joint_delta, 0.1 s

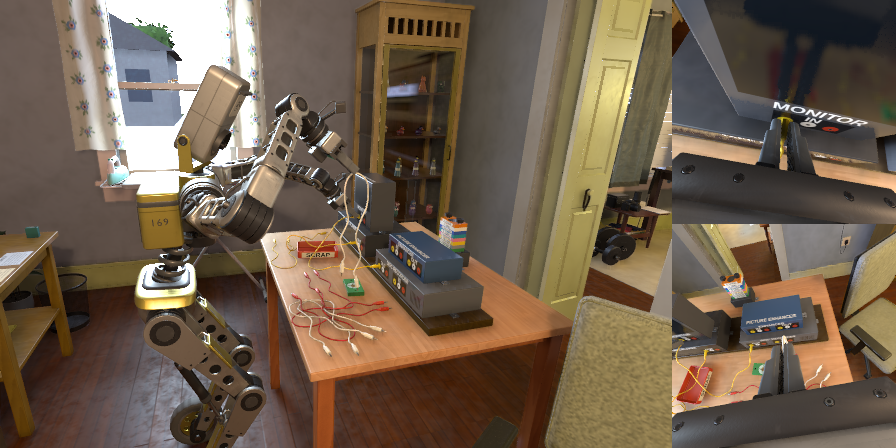R joints 134 74 -80 114 -87 94 39, 408 -326 1228, 74 3 -67, 5 -100 0, 3. L joints 93 38 -95 93 -126 62 63, 622 161 948, 69 -3 -72, -5 -100 0, 9. Torso joints 352. Base. Camera 27 -1261 1409, 33 89 -31, 94 -34 2

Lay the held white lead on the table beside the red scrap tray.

R500500500500500500500501 L500500500500500500500510 B500500500
